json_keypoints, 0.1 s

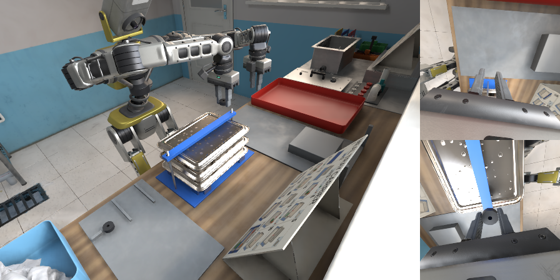R 443 121 1034, 0 0 -100, -100 -6 0, 32. L 448 323 1023, 0 0 -100, 99 -14 0, 24. Base. Camera 962 -453 1448, -58 54 -61, 72 69 -7
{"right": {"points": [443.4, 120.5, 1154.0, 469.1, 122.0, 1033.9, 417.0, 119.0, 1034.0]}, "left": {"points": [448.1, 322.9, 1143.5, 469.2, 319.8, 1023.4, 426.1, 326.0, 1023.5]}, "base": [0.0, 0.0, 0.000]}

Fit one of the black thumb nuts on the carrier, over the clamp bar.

{"right": {"points": [447.3, 140.5, 1148.8, 468.6, 140.7, 1028.9, 426.5, 139.5, 1028.8]}, "left": {"points": [448.0, 322.8, 1143.6, 469.2, 319.6, 1023.5, 426.0, 325.8, 1023.7]}, "base": [-0.1, 0.0, 0.000]}
